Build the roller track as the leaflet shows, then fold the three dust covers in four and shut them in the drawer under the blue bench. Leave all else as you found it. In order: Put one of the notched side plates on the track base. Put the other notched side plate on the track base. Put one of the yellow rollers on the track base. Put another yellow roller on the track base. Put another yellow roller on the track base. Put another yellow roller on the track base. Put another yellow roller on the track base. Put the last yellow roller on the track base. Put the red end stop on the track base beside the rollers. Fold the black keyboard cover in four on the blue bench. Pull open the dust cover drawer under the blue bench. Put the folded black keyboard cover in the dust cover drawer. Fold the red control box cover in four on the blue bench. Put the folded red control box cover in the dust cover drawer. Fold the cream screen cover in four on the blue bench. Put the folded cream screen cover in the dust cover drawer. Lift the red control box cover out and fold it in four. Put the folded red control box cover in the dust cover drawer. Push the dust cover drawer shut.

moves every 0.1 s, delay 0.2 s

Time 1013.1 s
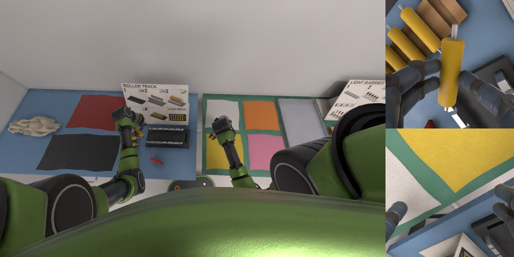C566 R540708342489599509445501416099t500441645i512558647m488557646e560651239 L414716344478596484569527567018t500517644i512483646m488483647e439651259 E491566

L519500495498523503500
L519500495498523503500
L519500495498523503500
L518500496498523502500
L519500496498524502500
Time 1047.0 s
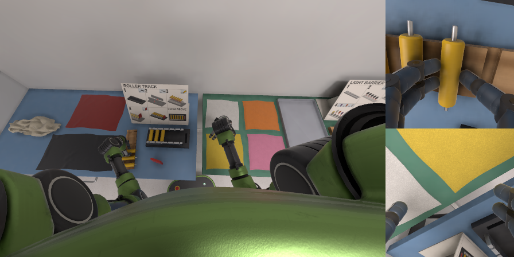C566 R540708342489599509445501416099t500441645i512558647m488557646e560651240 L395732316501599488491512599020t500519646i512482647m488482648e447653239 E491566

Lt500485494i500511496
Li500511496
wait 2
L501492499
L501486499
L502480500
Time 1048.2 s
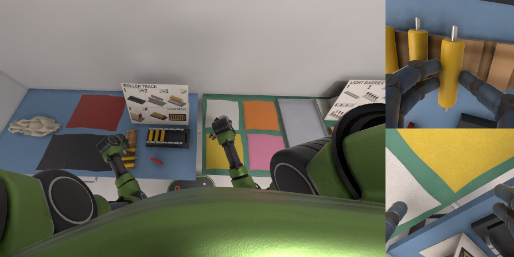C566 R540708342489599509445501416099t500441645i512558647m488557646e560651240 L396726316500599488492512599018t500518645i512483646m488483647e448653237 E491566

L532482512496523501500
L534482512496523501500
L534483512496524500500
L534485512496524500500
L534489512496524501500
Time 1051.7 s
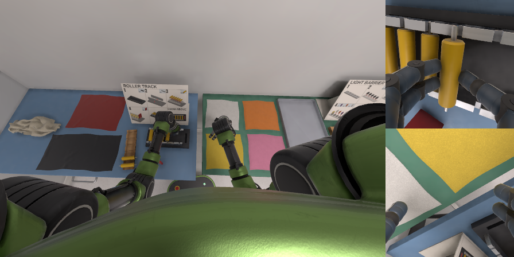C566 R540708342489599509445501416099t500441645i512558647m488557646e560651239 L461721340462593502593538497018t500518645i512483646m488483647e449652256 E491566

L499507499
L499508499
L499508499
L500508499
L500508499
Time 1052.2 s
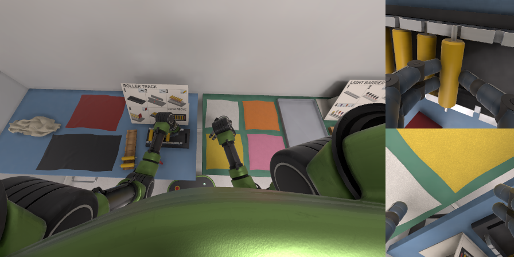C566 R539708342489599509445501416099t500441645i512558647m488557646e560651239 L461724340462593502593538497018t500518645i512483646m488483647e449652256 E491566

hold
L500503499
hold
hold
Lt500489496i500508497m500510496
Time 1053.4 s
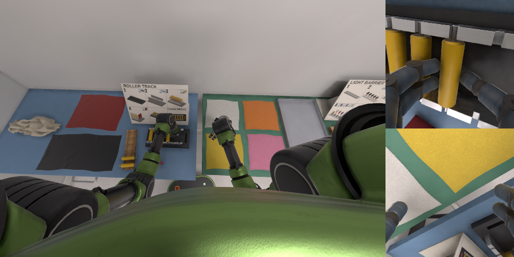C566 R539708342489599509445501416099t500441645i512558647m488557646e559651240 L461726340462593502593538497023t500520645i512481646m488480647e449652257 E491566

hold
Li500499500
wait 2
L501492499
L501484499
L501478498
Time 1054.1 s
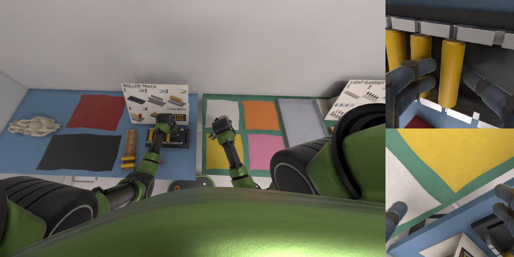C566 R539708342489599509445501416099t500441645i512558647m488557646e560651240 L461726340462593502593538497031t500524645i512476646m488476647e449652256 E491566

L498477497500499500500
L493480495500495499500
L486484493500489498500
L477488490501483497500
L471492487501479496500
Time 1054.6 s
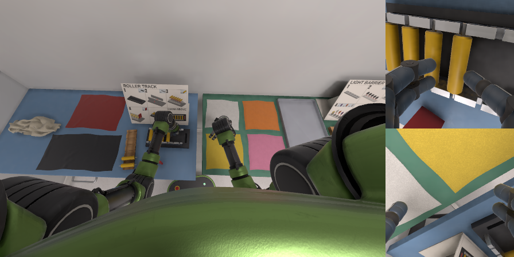C566 R539708342489599509445501416099t500441645i512558647m488557646e559651239 L460719340463593501593537499031t500524645i512476646m488476647e448652255 E491566

L466494485502477496500
L464495484502476496500
L463495484502476496500
L463496484502476495500
L463496484502476495500
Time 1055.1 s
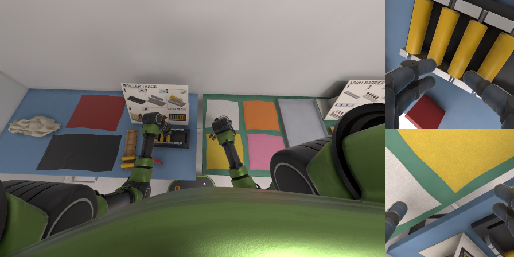C566 R540708342489599509445501416099t500441645i512558647m488557646e560651239 L449716335469595493591532526031t500524645i512476646m488476647e446653248 E491566

L463496485502476496500
L463496484502476496500
L463496484502476496500
L464497483502475496500
L465499482502475497500
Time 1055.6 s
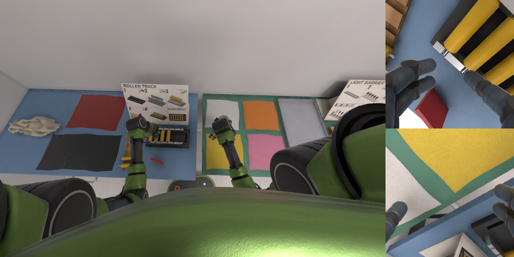C566 R540708342489599509445501416099t500441645i512558647m488557646e560651240 L435714329479597487580525555031t500524645i512476646m488476647e445653242 E491566

L466502481502475498500
L468505480503476499500
L469507479503476499500
L469508478503476499500
L470508478503475500500
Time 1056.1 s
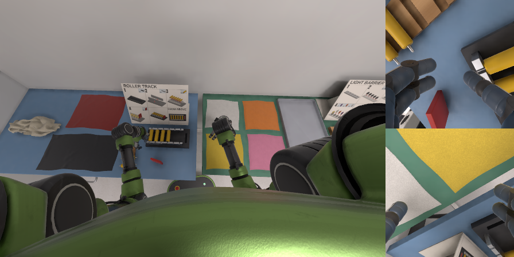C566 R540708342489599509445501416099t500441645i512558647m488557646e560651240 L421715322488598485558520579031t500524645i512476646m488476647e447653236 E491566

L470508478502475500500
L470509477502475500500
L470509477502475500500
L470509477503475500500
L471509478503475500500
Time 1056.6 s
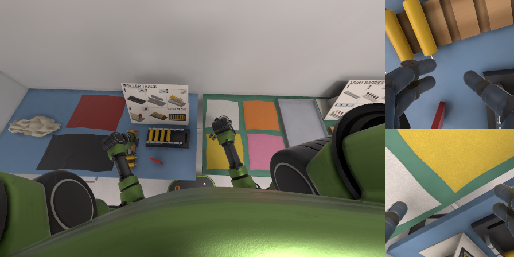C566 R540708343489599509445501416099t500441645i512558647m488557646e560651240 L410718314495599485529516594031t500524645i512476646m488476647e451653232 E491566

L472510479503476500500
L475511481502477500500
L481513485502483500500
L487515489501490500500
L493516494
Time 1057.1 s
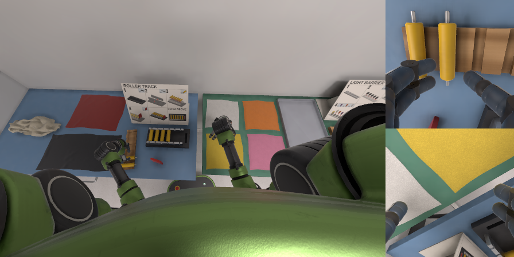C566 R540708343489599509445501416099t500441645i512558647m488557646e560651240 L399723306500599487497513599031t500524645i512476646m488476647e454652230 E491566

L497517497
L499518498
L500517499
L500513499
hold
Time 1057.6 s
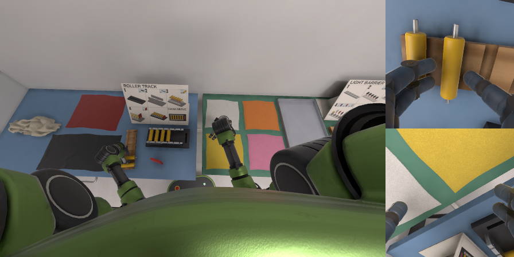C566 R540708343489599509445501416099t500441645i512558647m488557646e560651240 L396729304501599488491512599031t500524645i512476646m488476647e454652231 E491566

hold
hold
hold
Lt500496500i500504500m500505499
Li500505500m500506499
Lt500496500m500505500
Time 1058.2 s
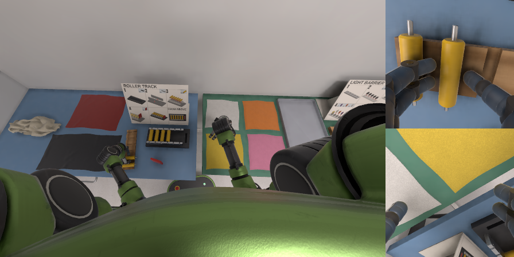C566 R540708343489599509445501416099t500441645i512558647m488557646e560651240 L396732304501599488491512599031t500524645i512476646m488476647e454652232 E491566

Lt500496500i500505500m500504500
Lt500496500i500505500m500504500
Lt500501500i500505500m500501500
Lt500497499i500502499m500503499
Lt500491496i500506497m500507497
Lt500485494i500510496m500511496
Lt500485494
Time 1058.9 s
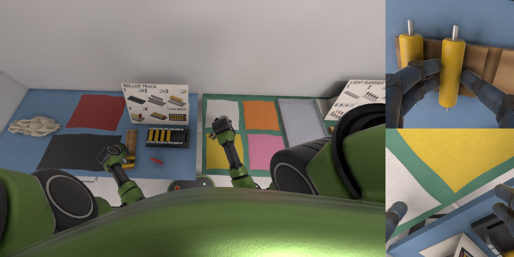C566 R540708343489599509445501416099t500441645i512558647m488557646e560651240 L396732304501599488491512599021t500520646i512483647m488482647e454652232 E491566

Li500510496
Lt500487495m500511496
hold
hold
L500492499
L500486500
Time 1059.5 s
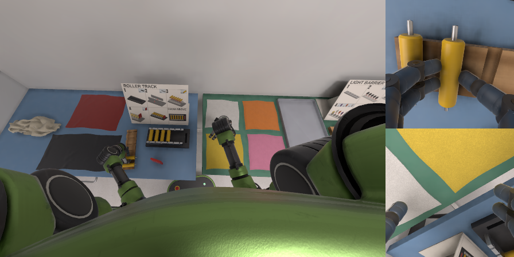C566 R540708343489599509445501416099t500441645i512558647m488557646e560651240 L396732304501599488491512599018t500518644i512483646m488483646e454652232 E491566

L502480500
L505478502500501500500
L510478505499506500500
L516479509498512500500
L523480514497518501500
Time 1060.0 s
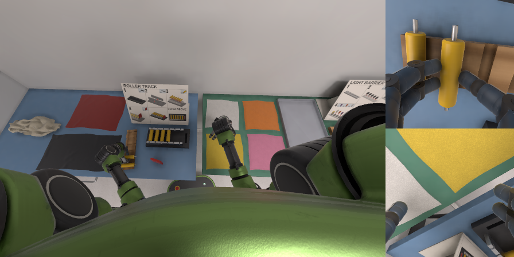C566 R540708343489599509445501416099t500441645i512558647m488557646e560651240 L397727305501599488491512599018t500518644i512483646m488483646e454652231 E491566

L528481517496522501500
L532481519496524501500
L533481520496524500500
L534481520497524500500
L534482520497524500500
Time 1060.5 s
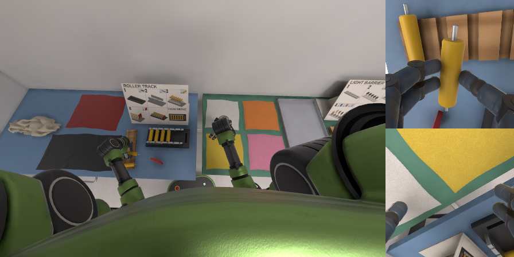C566 R540708343489599509445501416099t500441645i512558647m488557646e560651240 L405720310496599484513516598018t500518644i512483646m488483646e453652230 E491566

L535485519497524500500
L536488518497524501500
L537493517497524502500
L539496517497524502500
L540500516498525503500
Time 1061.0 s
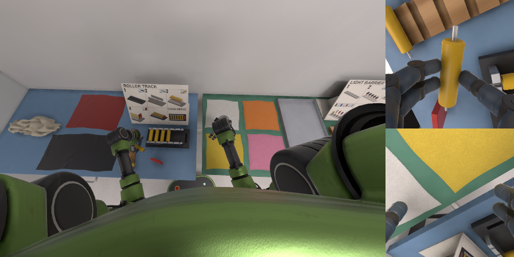C566 R540708343489599509445501416099t500441645i512558647m488557646e560651240 L418713318490598482544521588018t500518644i512483646m488483646e449653232 E491566

L541501516498525503500
L541502515498525503500
L541502515498524503500
L541503514498524502500
L540502515498524502500
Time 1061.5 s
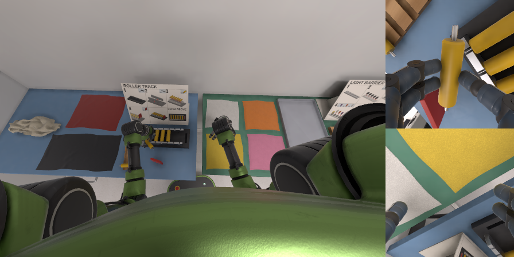C566 R540708342489599509445501416099t500441645i512558647m488557646e560651240 L433713325479596484569526568018t500518644i512483646m488483646e446653236 E491566

L540503515498524502500
L540502516498524503500
L541503515498524503500
L541502515498524503500
L541502514498524503500
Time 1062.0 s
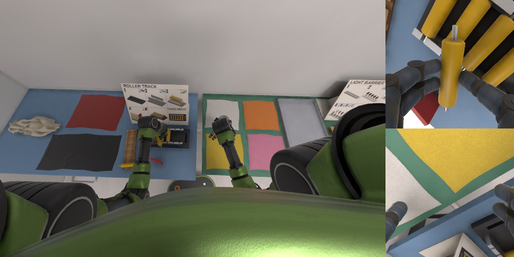C566 R540708342489599509445501416099t500441645i512558647m488557646e560651240 L448714331471595489586531541018t500518644i512483646m488483646e446653243 E491566

L540502515498524503500
L537503514498524503500
L533505512498523502500
L526507509499517501500
L518509506
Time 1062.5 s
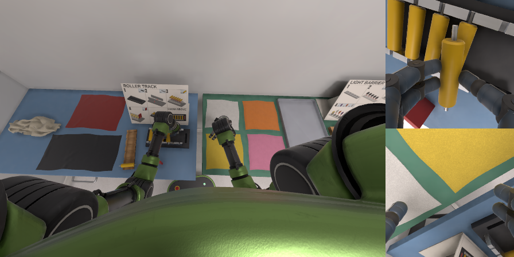C566 R540708342489599509445501416099t500441645i512558647m488557646e560651240 L464716337464593497592537511018t500518644i512483646m488483646e448652253 E491566

L510512503500504500500
L504513501
L501510500t500488496i500511496
hold
hold
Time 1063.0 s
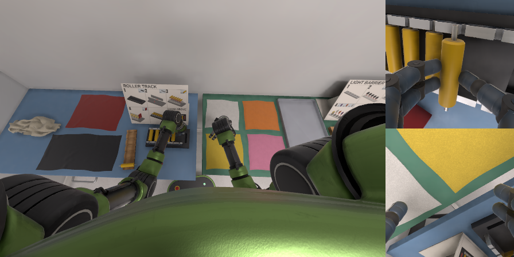C566 R539708342489599509445501416099t500441645i512558647m488557646e559651239 L471720340462593501593538497018t500518644i512483646m488483646e451651257 E491566

hold
hold
L500501498
L500503498
L500506498
L500507499
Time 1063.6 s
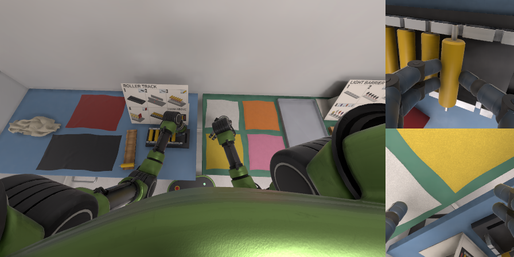C566 R539708342489599509445501416099t500441645i512558647m488557646e559651239 L471721340462593502593538497018t500518644i512483646m488483646e451651258 E491566

L500508499
L500508499
L499508499
L499508499
hold
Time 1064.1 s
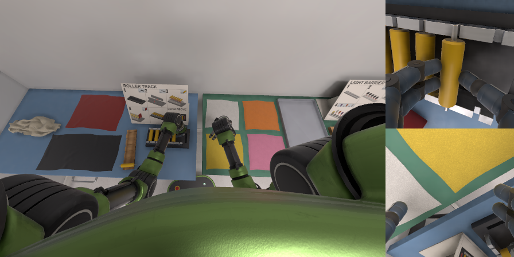C566 R539708342489599509445501416099t500441645i512558647m488557646e559651239 L471724340462593501593538497018t500518644i512483646m488483646e451651258 E491566

L500503499
hold
hold
Lt500491497i500508497m500509497
Lt500497499i500503499m500503499
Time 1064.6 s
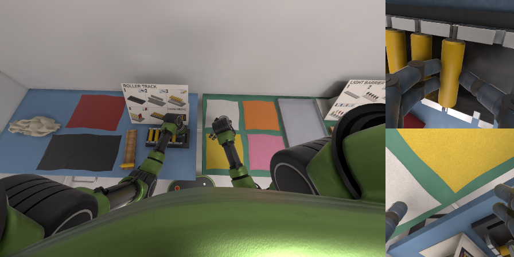C566 R539708342489599509445501416099t500441645i512558647m488557646e559651239 L471726340462593501593538497018t500518644i512483646m488483646e451651258 E491566

Lt500501500i500499500m500499500
Lt500502500i500498500m500498500
Lt500503500i500497500m500497500
Lt500504500i500497500m500497500
Lt500503500m500497500
Li500497500m500497500
Lt500501500
Lt500501501i500498500m500498500
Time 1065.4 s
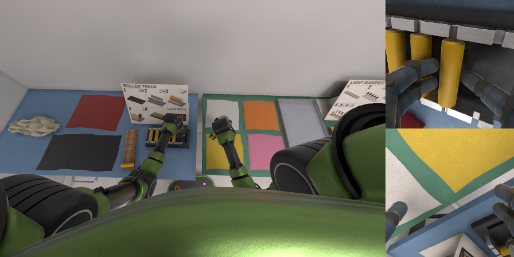C566 R539708342489599509445501416099t500441645i512558647m488557646e559651239 L471726340462593501593538497028t500523645i512479646m488478646e451651258 E491566

Lt500501501
hold
Lt500501500
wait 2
L500492499
L501485499
L501479499
L499478497
L494480495500496499500
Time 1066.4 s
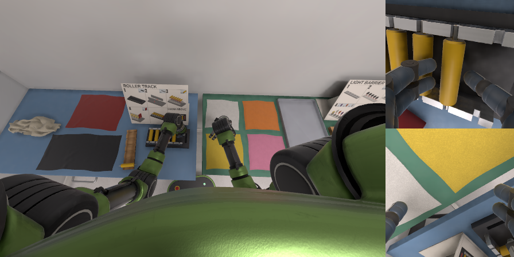C566 R539708342489599509445501416099t500441645i512558647m488557646e559651239 L471725340462593502593538497032t500525645i512476646m488476646e451651258 E491566

L486483492501491499500
L477488488501485497500
L470491485501481497500
L464494482502479496500
L462495481502478496500
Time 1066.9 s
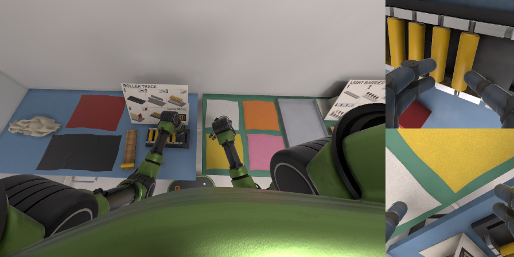C566 R539708342489599509445501416099t500441645i512558647m488557646e559651239 L468717338464593500593536504032t500525645i512476646m488476646e449652254 E491566

L461496481502477496500
L461496481502477496500
L460496481502477496500
L460496480502477496500
L460496480502477496500
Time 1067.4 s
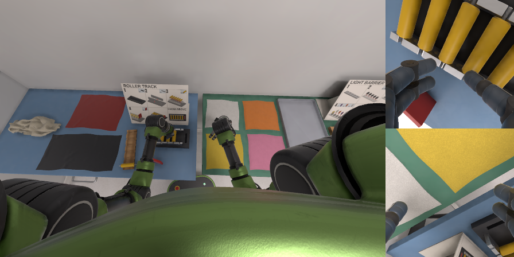C566 R540708342489599509445501416099t500441645i512558647m488557646e560651240 L454716331471595492590530532032t500525645i512476646m488476646e446653244 E491566

L461496480502477496500
L461497480502477496500
L462497480502477496500
L462499478502477497500
L464502477502477498500
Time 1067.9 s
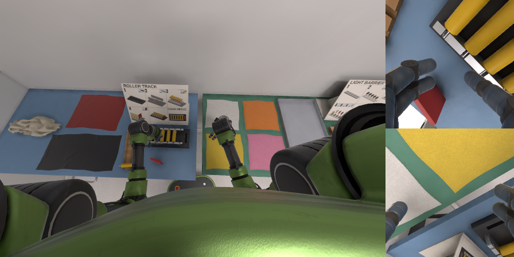C566 R540708342489599509445501416099t500441645i512558647m488557646e560651240 L439714324480597487577524559032t500525645i512476646m488476646e446653235 E491566

L465504475502477499500
L466506474502477500500
L467508473502476500500
L468508473503476500500
L468509472503476500500
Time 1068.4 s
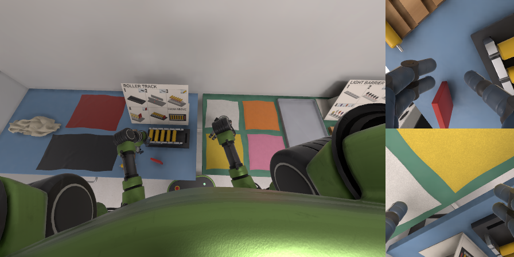C566 R540708343489599509445501416099t500441645i512558647m488557646e560651240 L425715315489598484556519580032t500525645i512476646m488476646e450652228 E491566

L468508473503477500500
L468509472502477500500
L468509473502477500500
L468509472502477500500
L469509473502477500500
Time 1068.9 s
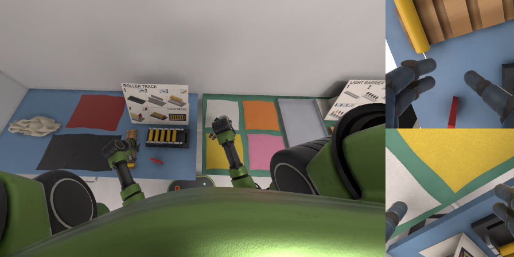C566 R540708343489599509445501416099t500441645i512558647m488557646e560651240 L412719305495599485528515595032t500525645i512476646m488476646e456651224 E491566

L471509475502478500500
L475510479502480500500
L482512484501486500500
L488514489
L494516494
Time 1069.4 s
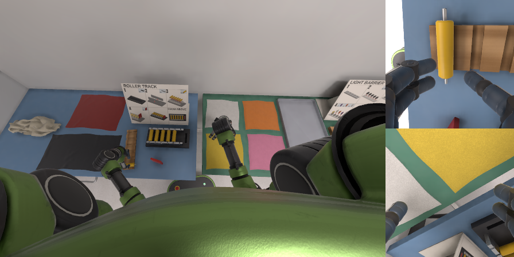C566 R540708343489599509445501416099t500441645i512558647m488557646e560651240 L400722295500599488498512599032t500525645i512476646m488476646e461651225 E491566

L497517497
L499518498
L499517499
L500512499
hold
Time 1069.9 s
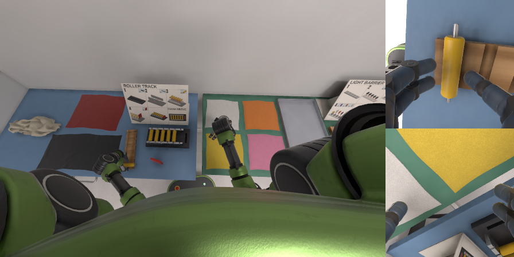C566 R540708343489599509445501416099t500441645i512558647m488557646e560651240 L397729293501599488492512599032t500525645i512476646m488476646e461651227 E491566

hold
hold
hold
L501500499500499500500t500495500i500504500m500505500
hold
Lt500495500i500504500
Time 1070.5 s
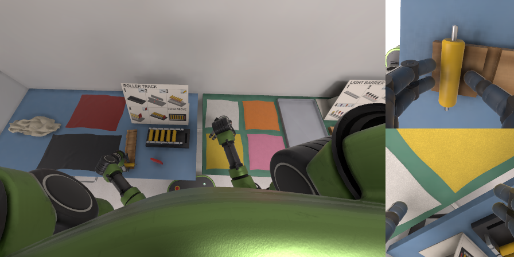C566 R540708343489599509445501416099t500441645i512558647m488557646e560651240 L397732293501599488492512599032t500525645i512477646m488476646e461651227 E491566

Lt500495500i500504500m500505500
Lt500495500i500504500m500505500
Lt500501500i500504500
Lt500498499i500501500m500501500
Lt500492497i500504498m500505498
Lt500486495i500508497m500509497
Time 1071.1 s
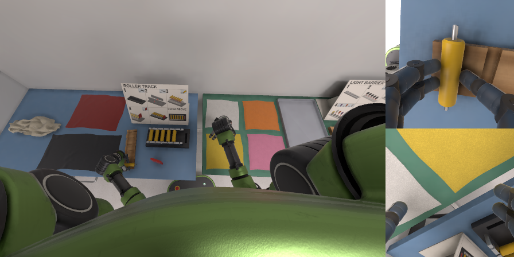C566 R540708343489599509445501416099t500441645i512558647m488557646e560651240 L397732293501599488491512599020t500520646i512482647m488482647e461651227 E491566

Lt500483493i500511496m500512495
Lt500485494
hold
hold
L500493499
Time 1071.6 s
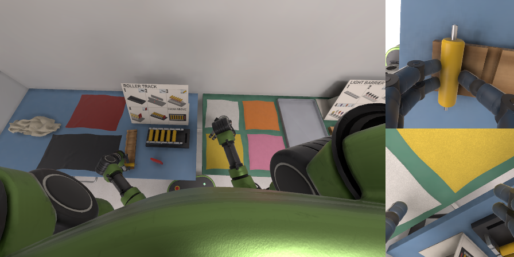C566 R540708343489599509445501416099t500441645i512558647m488557646e560651240 L397732293501599488491512599018t500517645i512483646m488483646e461651227 E491566

L500486499
L502480501
L505478503500501500500
L511478508499506500500
L518479512498513500500
